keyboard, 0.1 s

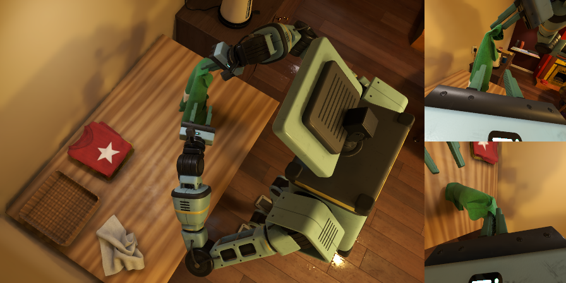R 74 955 645, -64 75 17, -73 -66 18, 5. L 70 1034 533, 18 2 98, 98 0 -18, 39. Base. Camera 1412, 9 92 37, 100 -10 0

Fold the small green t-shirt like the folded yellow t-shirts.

R> x3 L> r1 w9 e2 x4
